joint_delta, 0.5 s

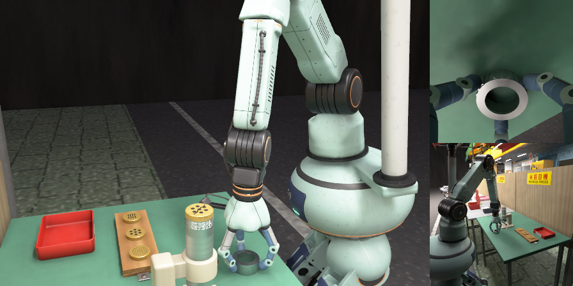R joints -46 33 124 -20 18 -149, 243 287 20, -1 -1 -100, -83 -56 2, 55, tips 0 -35 146, 31 18 146, -32 18 146. Torso joints 261. Base. Camera 371 971 498, -8 -95 -30, -100 8 1

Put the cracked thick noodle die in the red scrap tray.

R491399527534534480509t500494500i505503500m496502500 B500500500
